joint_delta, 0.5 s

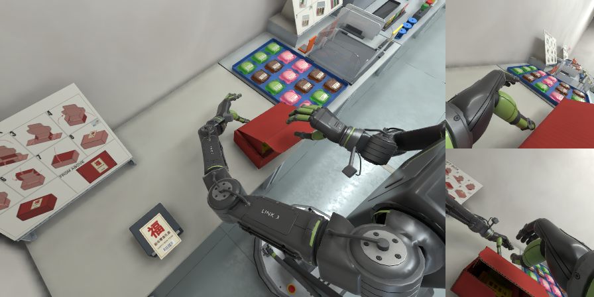R joints 19 15 -67 143 -40 -85 48, 365 14 1016, 66 20 -73, 71 16 69, 35, tips 15 22 125, 21 72 126, 4 72 126, -12 73 122, -27 74 109. L joints 58 21 -80 47 -15 37 132, 606 6 861, -17 -86 -49, -92 32 -24, 96, tips 16 12 122, 21 -104 125, 4 -106 125, -13 -107 121, -28 -104 102. Torso joints 435. Base. Camera 181 429 1597, 39 -29 -87, -60 -80 0

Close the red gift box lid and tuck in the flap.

R440661431450253790748496t500502500i500497500m500497500r500498500l500499500 L500500500499500500500500t500500500i500498500m500500500r500501500l500500500 B500500500
